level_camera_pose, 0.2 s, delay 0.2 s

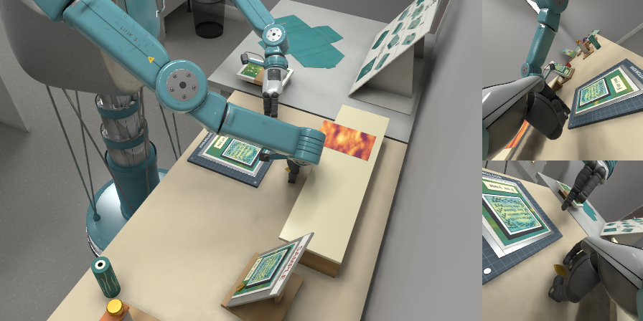R 157 768 685, 0 100 0, 19 0 98, 17, tips 17 24 106, 17 69 108, 6 44 74. L 94 700 803, -1 91 -41, 2 41 91, 0, tips 21 -44 80, 17 -48 125, 6 -43 74. Base. Camera 764, 2 73 68, 100 -3 0
R539692421500600500519500598017t500500500i500500500m500500500 L523675451499591459502541591000t500500500i500500500m500500500 B500500500

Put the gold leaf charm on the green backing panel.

R539692421500600500519500598011t500504501i501495500
